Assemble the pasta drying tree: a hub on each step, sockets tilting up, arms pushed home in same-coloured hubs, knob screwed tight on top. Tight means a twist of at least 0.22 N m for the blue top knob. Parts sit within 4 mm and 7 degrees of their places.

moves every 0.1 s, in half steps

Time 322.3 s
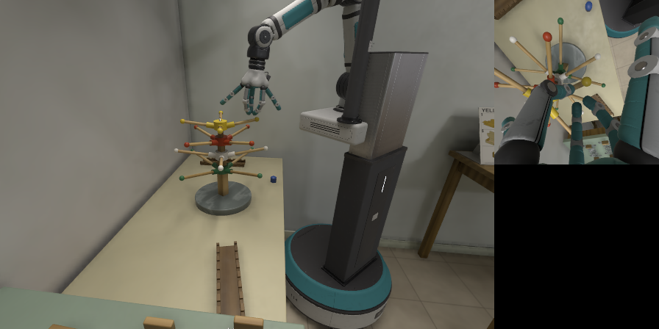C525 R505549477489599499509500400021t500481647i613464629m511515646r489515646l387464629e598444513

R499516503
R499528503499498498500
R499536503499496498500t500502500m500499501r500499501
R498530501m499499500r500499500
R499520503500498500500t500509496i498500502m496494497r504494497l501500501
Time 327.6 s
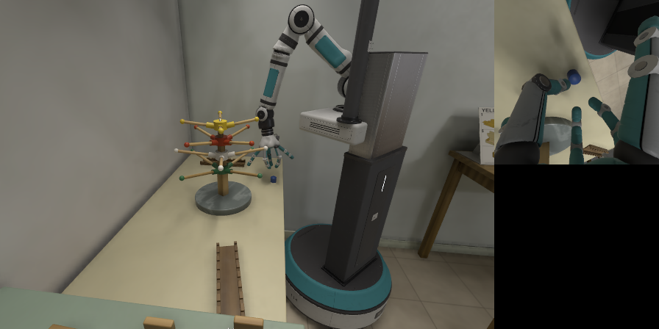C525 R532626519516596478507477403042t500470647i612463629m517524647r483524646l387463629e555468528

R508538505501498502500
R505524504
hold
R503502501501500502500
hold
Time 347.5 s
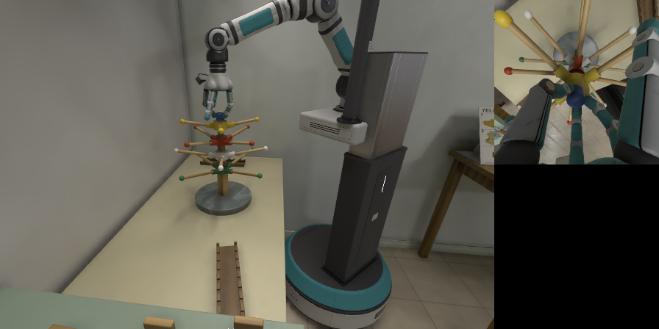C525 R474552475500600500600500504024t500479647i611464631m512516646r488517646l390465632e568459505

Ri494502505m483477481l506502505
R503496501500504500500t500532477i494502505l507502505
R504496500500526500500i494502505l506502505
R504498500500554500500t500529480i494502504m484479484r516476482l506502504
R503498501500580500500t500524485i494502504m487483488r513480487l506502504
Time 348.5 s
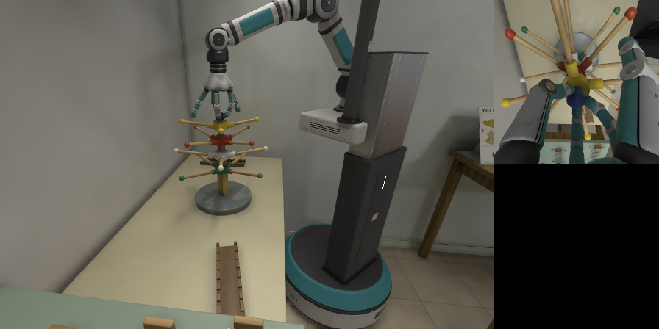C525 R475552475500600500544500410023t500480646i594469643m511515646r489517646l405469642e568459505

R501498502500608500500t500531478l504501502
R501498502500608500500
R501498502500610500500
R501498502502610499500r516474480l503501501
R501498502502608499500
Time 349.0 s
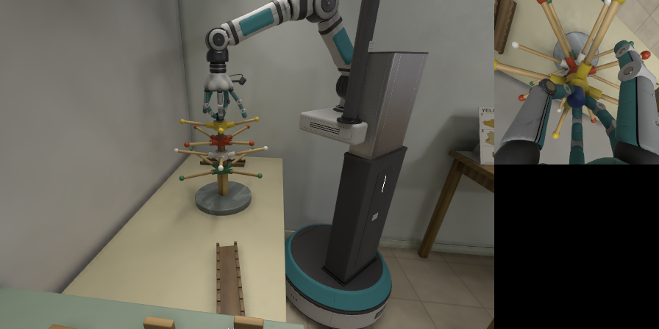C525 R475552475500600500456500410023t500481646i590471645m512515646r489517646l409470644e568459505

R502498503500608500500
R502496503500608500500
R502498503500610500500
R502498503502610499500
R502498503502608499500
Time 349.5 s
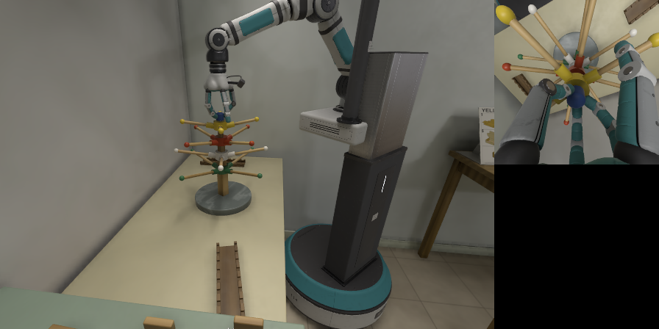C525 R474552474500600500401500489023t500481646i589471645m512515646r489517646l411471645e568459505

R503498505500608500500
R505498504500608500500
R505498504500608500500
R504498502499610498500
R505498504499610498500m481478481r515473480
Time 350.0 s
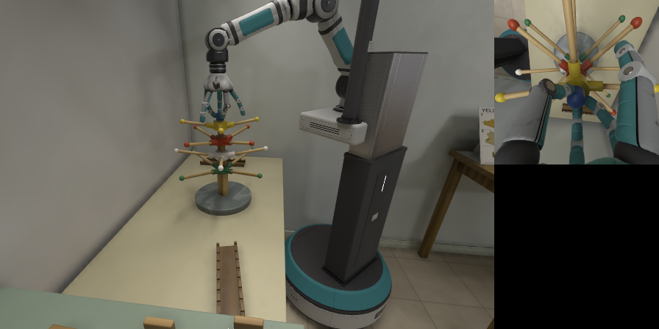C525 R474552475500600500445500584023t500481646i589471645m512515646r489517646l411471645e568459505

R505498504500608500500
R506498501502608499500
R506498501502608499500
R506498501500608500500
R506498501500606500500
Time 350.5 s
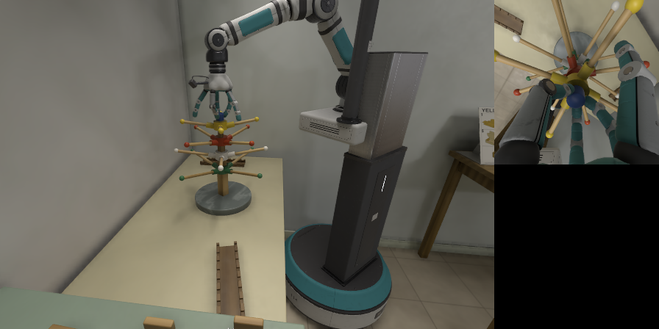C525 R474552475500600500541500591023t500480646i589471645m511515646r488517646l411471645e568459505

R506498501500596500500
R504498500500578500500
R504496500500546500500
hold
R504498500500502500500
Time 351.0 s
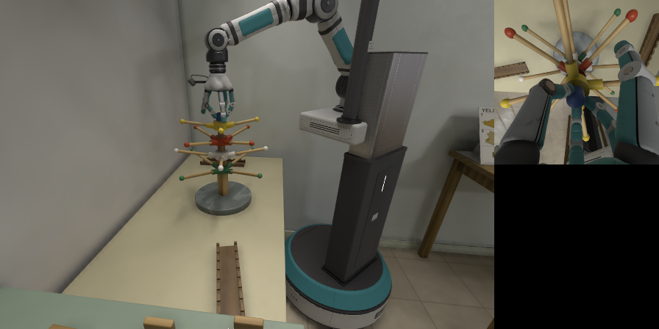C525 R474552475500600500584500554023t500480646i589471645m511515646r488517646l411471645e568459505

hold
Rt500524485m487483487r512479486
R504496500500500500500t500509496m495494496r504492496
R504496500500502500500t500499500m500501500r500500501
Rr500501500
Rt500500499m500501499r500501499
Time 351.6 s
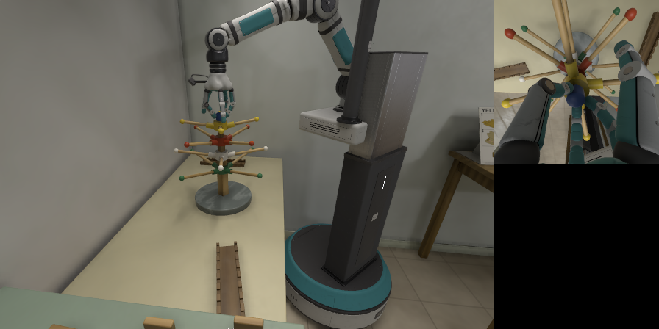C525 R474552475500600500585500553027t500478647i589471645m512517646r488518647l411471645e568459505

R503500501500498500500t500500499m500500499r499501499
R503500501500492500500t500498499m501502499r498502499
R503498501500472500500t500497499m502503500r497503500
R503498501500446500500r498502500
R503498501498420501500t500499500i504499498l496499498
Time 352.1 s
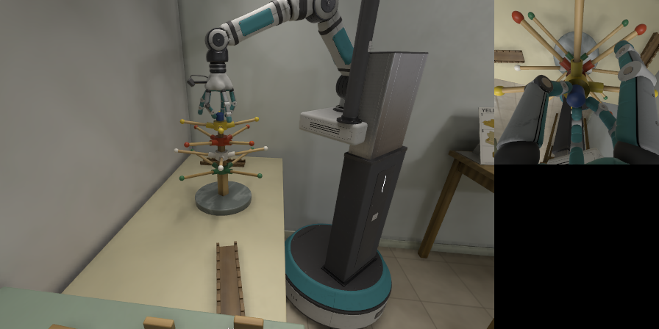C525 R474552475500600500572500570033t500475646i589471645m514519645r485521646l411471645e568459505

R503498501498402501500t500499501i513496493m501502501l488496493
R503498501500392500500i516495490r499501500l487496492
R503498501500390500500i515495490m501501501l487496492
R503498501500392500500i511496491l489497492
R501498502500392500500i508497493l492497494
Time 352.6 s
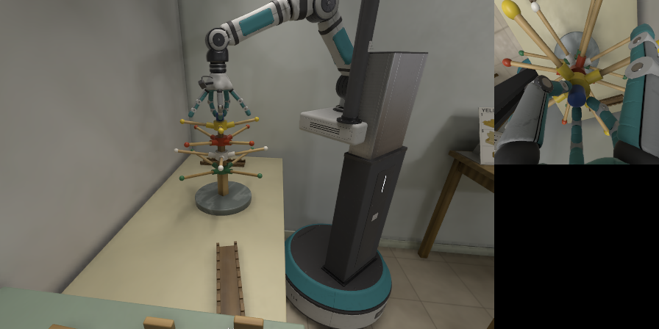C525 R475552475500600500474500596036t500474647i608465633m515521647r484522646l394466635e568459505

R503498501500392500500i506498495l492498494
R503498501500392500500l495498496
R503498501500392500500l497499497
R503498501500392500500
R501498502500390500500
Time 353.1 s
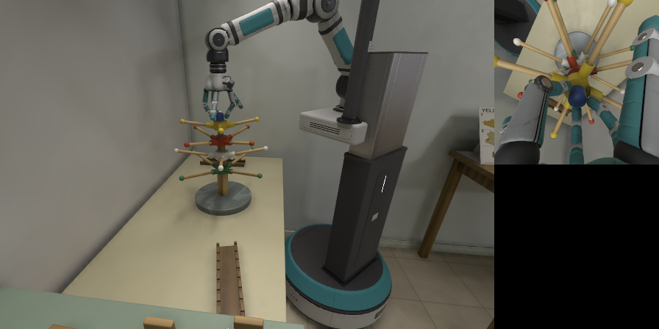C525 R475552475500600500408500539036t500474647i613463629m515521647r484522646l388464630e568459505

R501498502500390500500
R503498501500392500500
R503498501500392500500
R503498501500392500500
R503498501500392500500
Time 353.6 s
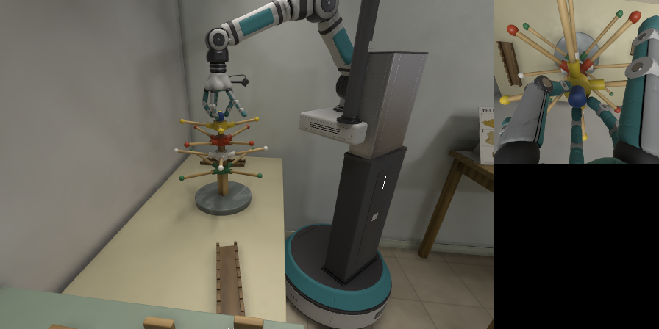C525 R475552475500600500424500435036t500474647i613463629m515521647r484522646l388464629e568459505

R503498501500392500500
R503498501500392500500
R503498501500392500500
R502498499500392500500
R502498499500390500500
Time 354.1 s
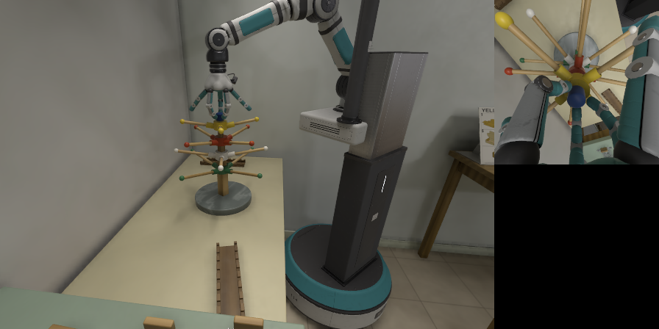C525 R474552475500600500514500401036t500474647i613463629m515521647r484522646l388464629e568459505

R503498501500390500500
R501498502500392500500
R501498502500392500500
R503498501498392501500
R503498501498394501500t500502500m499499500r500499500
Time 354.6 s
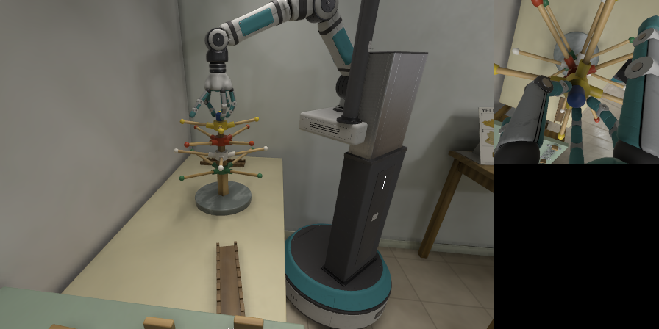C525 R474552475500600500591500459036t500474647i613463629m515521647r484522646l388464629e568459505

R504498502500406500500t500505500m497496500r502497500
R503498501500422500500t500505500
R503498501500454500500t500505500m497496500r503497500
Rt500500499m497496500r503497500
Rt500499500m497495500r503497501
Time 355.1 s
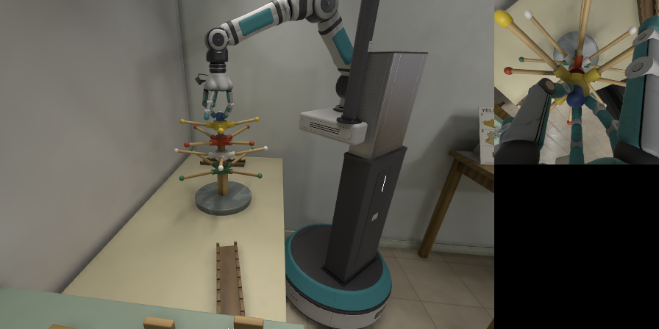C525 R474552475500600500600500505028t500477647i613463629m512517647r487518647l388464629e568459505

R503498501500500500500m500499499r503496500
Rt500508497m496495497r503496498l500500501
Rt500522489i497501503m490486490r509487491l502501503
Rt500526484i494502506m486482487r512483487l506502505
Rt500524485i493503506m487482487
R503498501500504500500i493503506m487481487r512483488l508503507
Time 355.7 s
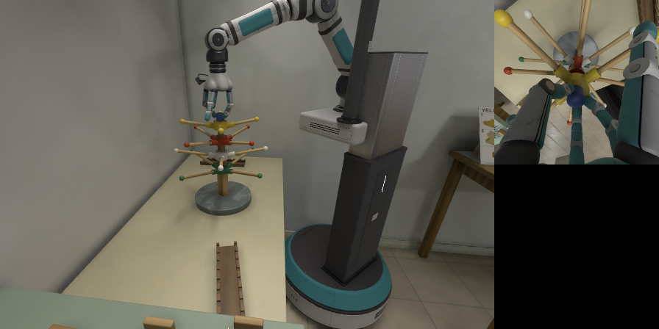C525 R474552475500600500600500505023t500480646i608465634m511516646r488517646l394466635e568459505

R503498501500526500500i494502505l505502504
R503498501500554500500i494502505l503501502
R503498501501582502500i494502504m486482487
R503498501501600502500t500525485i497501502m485481486r512481487l502500501
R503498501500606500500t500527482m484478483r514479484l504501502
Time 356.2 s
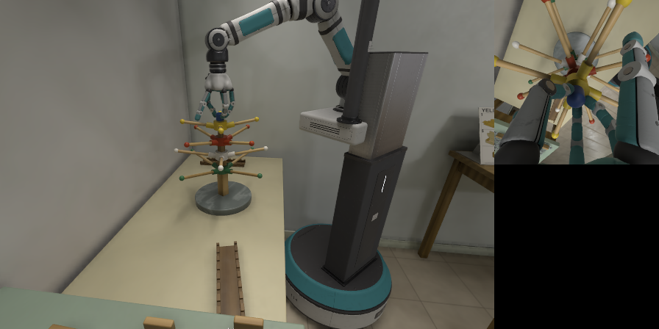C525 R475552475500600500587500451023t500480646i599468640m511515646r489517646l400468639e568459505

R503498501500608500500t500530479i497501502m482476481r515477482l505501503
R501498502500610500500t500531477m482475479r516476480l505502503
R501498502500610500500r516476481l505502503
R501498502500608500500m482476480
R501498502501608502500
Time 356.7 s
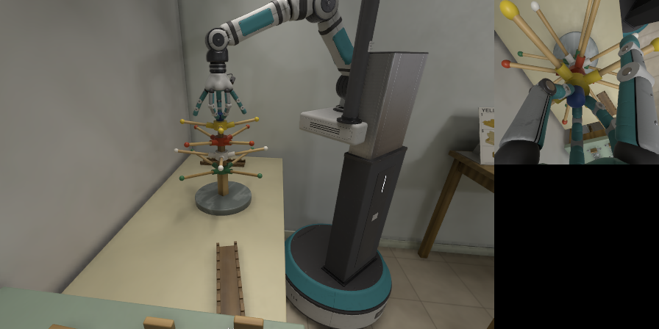C525 R475552475500600499505499400023t500480646i596469642m511515646r489517646l406470643e568459505

R501498502503608501500
R501498502502608499500
R502498503500610500500
R502498503500610500500
R502498503500608500500
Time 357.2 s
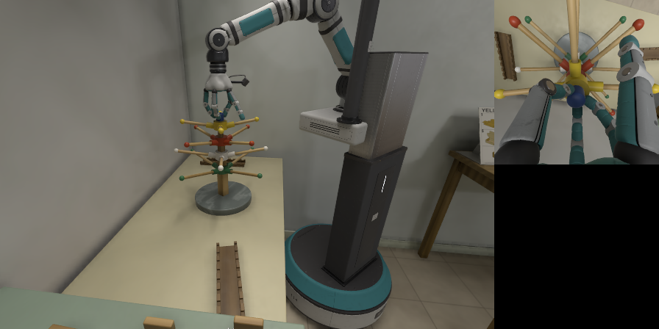C525 R474552474500600500418500442023t500480646i596469642m512515646r489517646l407470644e568459505

R502498503500608500500
R502498503502610499500
R502498503501610497500t500531478m480476479r515475480l501500500
R505498504500608500500
R505498504500608500500
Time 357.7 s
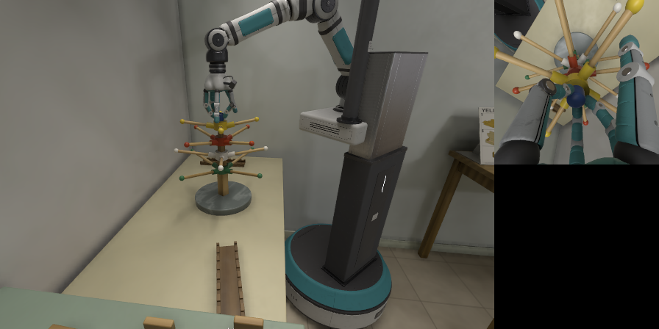C525 R474552475500600500408500538023t500480646i596469642m512515646r489517646l408470644e568459505

R505498504500608500500r514475481l502501501
R505498504499610498500
R504498502499610498500
R506498501501608497500
R506498501502608499500
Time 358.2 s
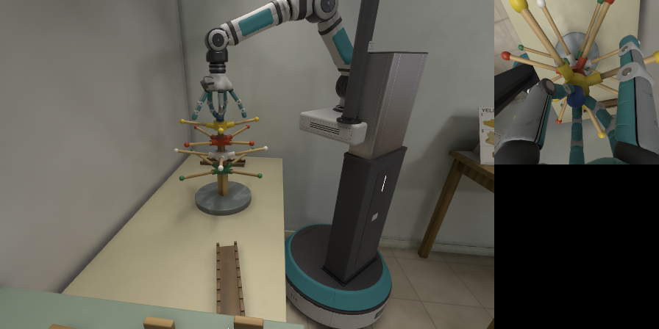C525 R474552475500600500483500599023t500480646i596469642m511515646r489517646l410471645e568459505

R506498501500608500500
R506498501500608500500
R506498501500608500500
R506498501500596500500
R504498500500578500500
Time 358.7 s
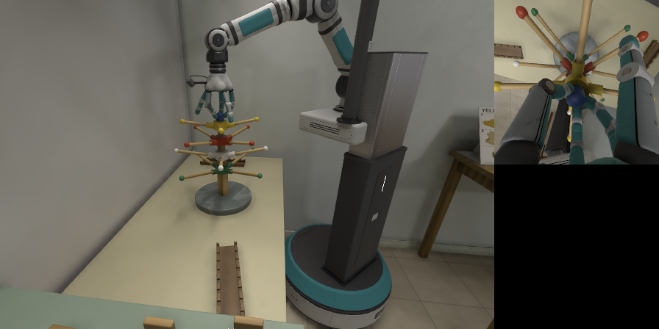C525 R474552475500600500571500570023t500480646i596469642m511515646r489516646l410471645e568459505

R504498500500546500500
hold
hold
hold
R504498500500500500500t500517491m489487492r508486492
R504498500500502500500t500499500m500499500r500499500
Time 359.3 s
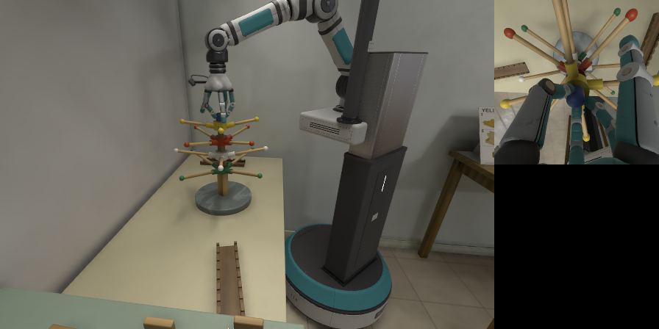C525 R474552475500600500584500554023t500480646i596469642m511515646r489516646l410471645e568459505

Rm500501500r500501500
Rr500501500
R502500499498498501500t500501499m500501499r499501499
R503500501500492500500t500500499
R503498501500472500500t500497499m501503499r497503499
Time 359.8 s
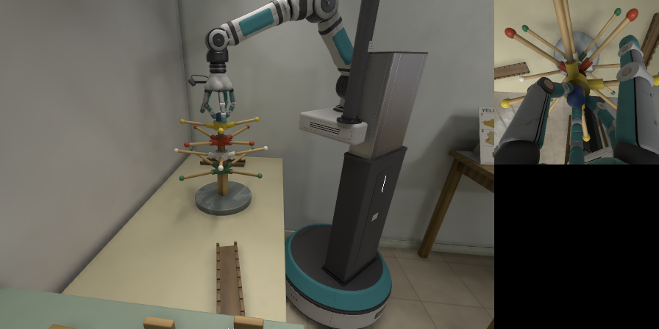C525 R474552475500600500584500555028t500477646i596469642m513517647r488518646l410471645e568459505

R503498501500446500500t500497499
R503498501500420500500m502503500
R503498501500400500500i505498497m502503501r499501501l494498497
R503498501498392501500t500500501i509497494l487496492
R503498501498392501500t500500501i512496491r499500501l487495492
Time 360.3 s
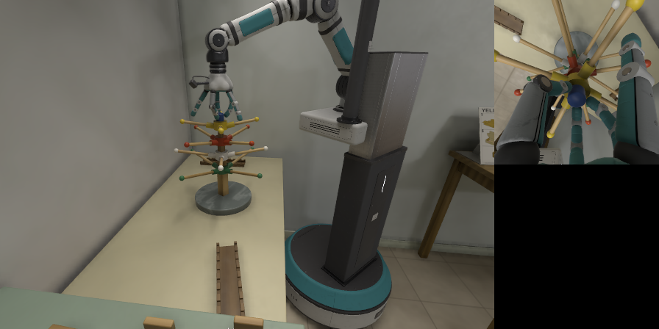C525 R475552475500600500523500597035t500474645i600468640m515521647r485521646l405470643e568459505

R501498502500392500500m501501500l487496491
R501498502500392500500t500499501i507498494l489496491
R503498501500392500500t500499500l491497492
R503498501500392500500i504499496
R503498501500390500500l496499497
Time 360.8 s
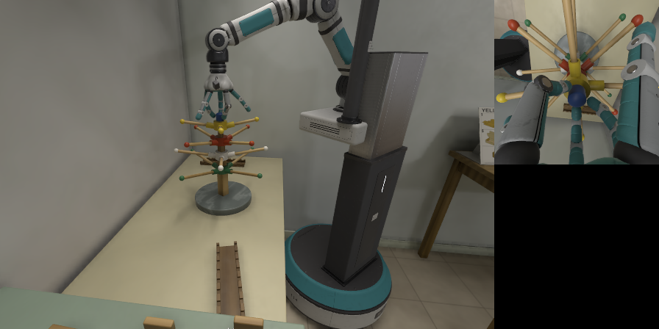C525 R475552475500600500431500572036t500473646i609465633m516521647r484521646l389464631e568459505

R503498501500390500500
R503498501500392500500i502499498
R503498501500392500500
R503498501500392500500
R503498501500392500500i504499496
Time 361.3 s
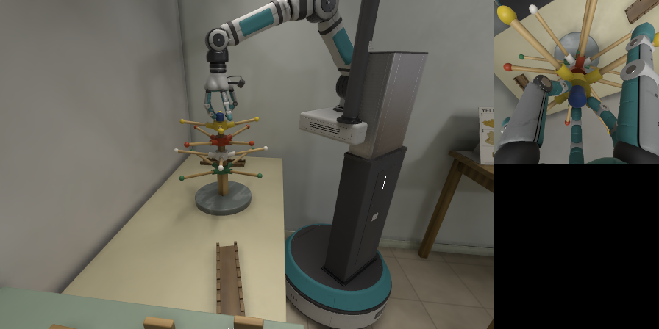C525 R475552475500600500402500480037t500473646i608465634m516522647r484521646l387464629e568459505

R501498502500392500500
R501498502500390500500
R503500501500390500500
R503498501500392500500
R502498499500392500500
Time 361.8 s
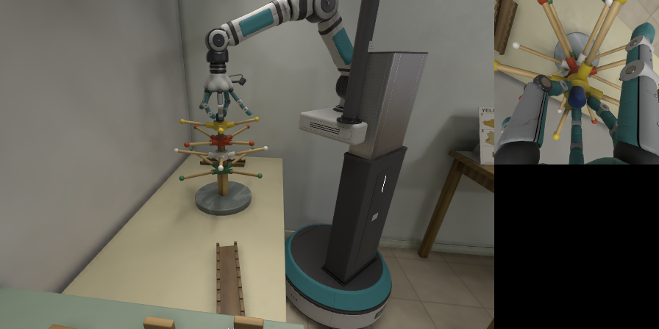C525 R475552475500600500465500406037t500473646i608465634m516522647r484521646l387464629e568459505

R503498501500392500500
R503498501500392500500
R503498501498392501500
R503498501498390501500
R503498501500390500500
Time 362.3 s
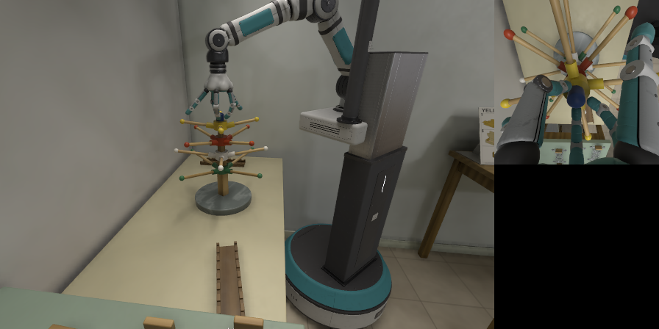C525 R475552475500600500561500420037t500473646i608465634m516522647r484521646l387464629e568459505

R503498501500392500500
R503498501500394500500t500501500i505498495m499499500r501499500
R501498502500404500500t500504500m497496500r503497500
R501498502500422500500
R503498501498456501500t500504500m497496500r503496500
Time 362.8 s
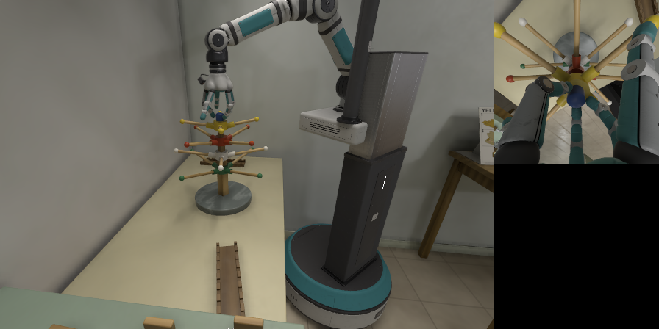C525 R474552475501600500600499498031t500476646i609465632m514519647r486519646l387464629e567459505

Rt500504500m497496500r503496500
R503498501500498500500t500504500m497496500r503496500
Rt500499500m498497500r500500499
Rt500512493i502499498m493491494r507491494l501500501
Rt500524484i499500501m487482486r513482486l504501504
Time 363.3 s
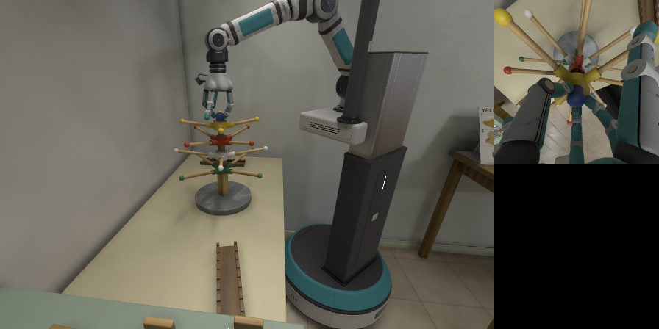C525 R475552475500600500600500505026t500478646i609464632m512516647r488517646l387464629e567459505

Rt500529481i496501503m485479483r516478484l506502506
Rt500522486i494502505m488483487r512483488l507502506
R503498501500504500500t500522487i494502505r513482488l507502506
R503498501500520500500t500523486i494502505m487482486l507502505
R503498501500542500500r513481487
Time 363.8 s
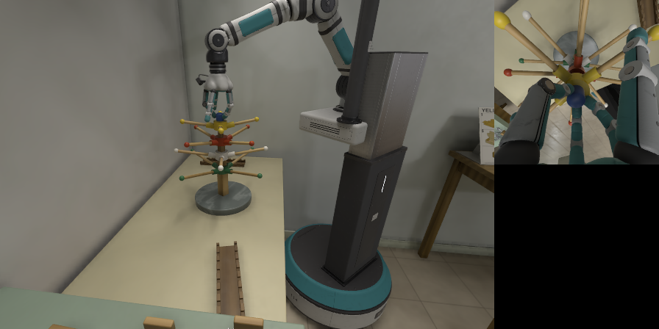C525 R474552475500600500600500499023t500480645i603466638m511515646r489516646l397467638e567459505

R503498501500564500500t500524485m486481485l503501502
R503498501500578500500t500526483m485480484r514479485l504501502
R503498501500582500500t500528481m483478482r515477483l505501503
R501498502500584500500t500530479m482477480r516476481
R501498502500586500500l505502503
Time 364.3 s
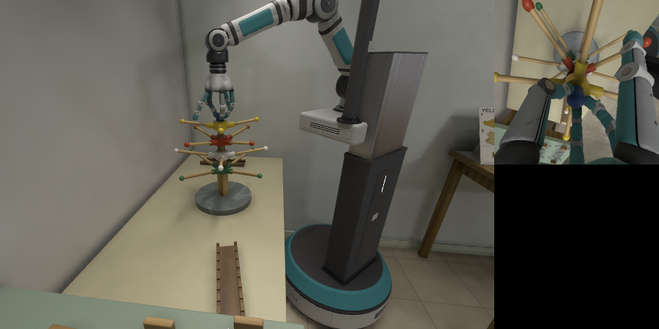C525 R475552475500600500576500436023t500480645i600467640m511516646r489516646l404468642e568459505

R501498502500586500500m483476480
R503498501502584499500
R501498502502584499500
R501498502500584500500
R502498503500586500500
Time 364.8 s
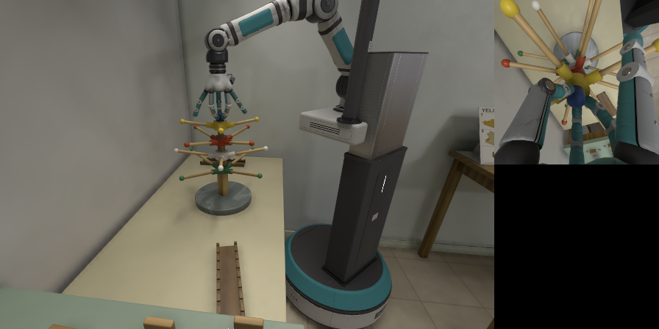C525 R474552475500600500508500400023t500480645i600467640m511515646r489516646l407470644e567459505

R502498503500586500500
R502498503500584500500
R504498502500584500500
R504498502502586499500
R502498503502586499500
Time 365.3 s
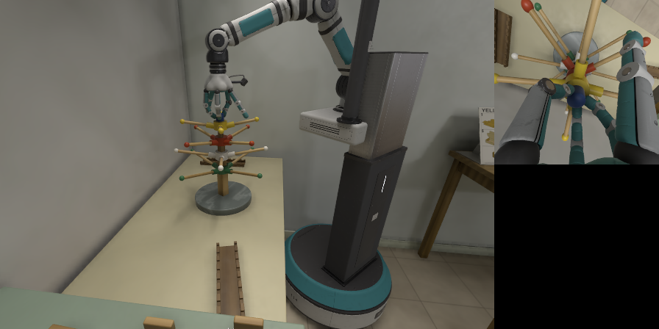C525 R474552475500600500435500424023t500480645i600467640m511516646r489516646l407470644e568459505

R504498502500584500500
R504498502500584500500
R504498502500584500500
R504498502500584500500t500529480m481476479l501500500
R504498502500586500500
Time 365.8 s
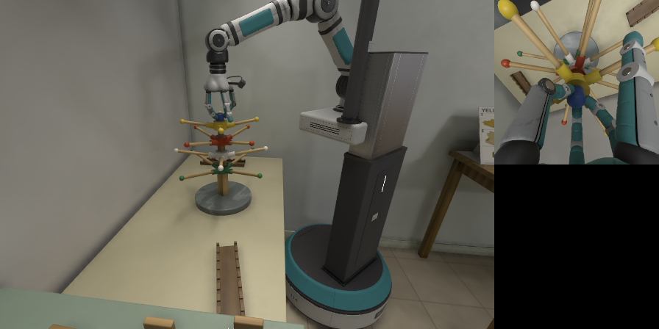C525 R474552475500600500400500492023t500480645i600467640m511515646r489516646l407470644e568459505

R504498502499586498500
R504498502499584498500l503501501
R504498502500584500500
R504498502502586499500
R504498502502586499500
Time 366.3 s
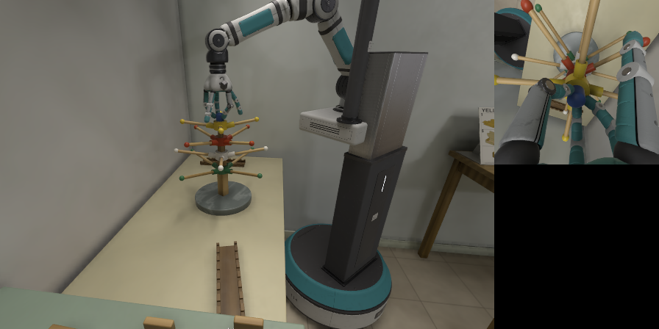C525 R474552475500600500424500565023t500480645i600467640m511516646r489516646l411471645e567459505

R504498502500584500500
R506498501500584500500
R506498501500584500500
R506498501500584500500
R506498501500586500500
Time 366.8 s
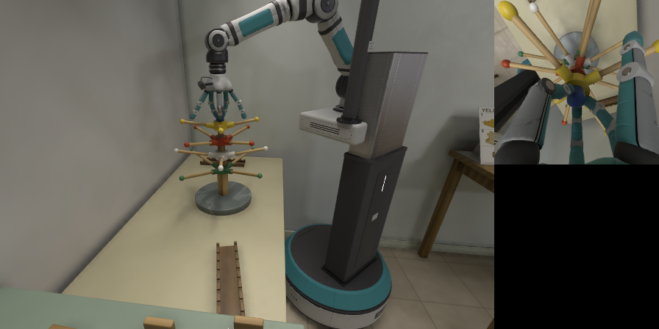C525 R474552475500600500484500599023t500480645i600467640m511515646r489516646l411471645e568459505

R504498502500586500500
R504498502500584500500
R504498500500584500500
R504498500500584500500
R504498500500574500500
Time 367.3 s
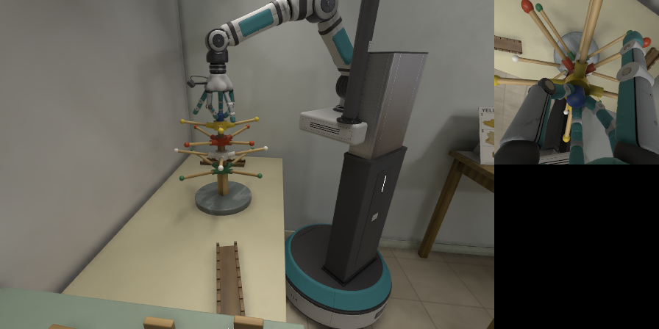C525 R474553475500600500559500581023t500480645i600467640m511515646r489516646l411471645e568459505

R503498501500560500500
R503498501500536500500
hold
R503498501500502500500
hold
Rt500522486m485481485r513481486
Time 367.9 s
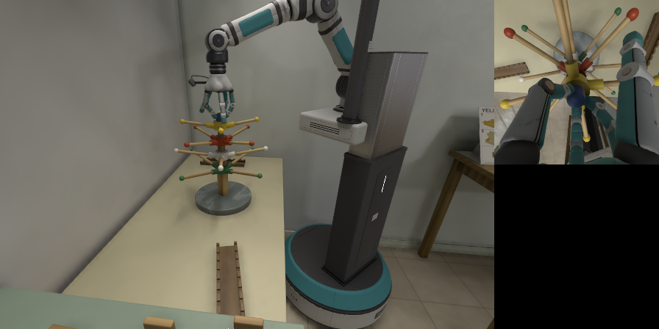C525 R474553475500600500584500554023t500480645i600467640m511516646r489516646l411471645e568459505

Rt500508496m495493496r505493496
R503498501500502500500t500499500m500501500r500501500
hold
R503498501500500500500m500501500r500501500
R503498501500498500500t500500499m500500499r499500499
R503498501500494500500t500498499m501502499r498502499
